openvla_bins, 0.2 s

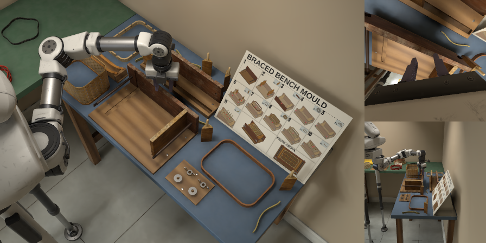R -67 -123 1393, 0 55 84, 99 8 -6, 40. Base. Camera 1264, -1 -54 -84

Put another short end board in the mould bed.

122 91 149 128 94 75 92 128 128 128
